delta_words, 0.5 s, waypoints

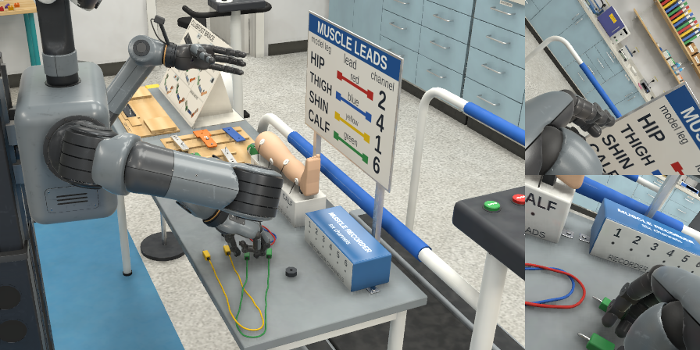R -33 917 1400, 6 98 19, 100 -7 3, 29, tips 17 24 123, 26 70 124, 6 70 124, -13 40 67. L -90 551 1720, 77 2 -63, -62 -21 -76, 96, tips 17 13 122, 29 -106 123, 6 -107 125, -18 -107 121. Base. Camera 941, 0 46 89, 100 0 0

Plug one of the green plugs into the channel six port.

R left 1 down 9 away 1 tipaway 0 open 1t500500500i500500500m500500500r500500500 L right 0 tipaway 0 B500500500
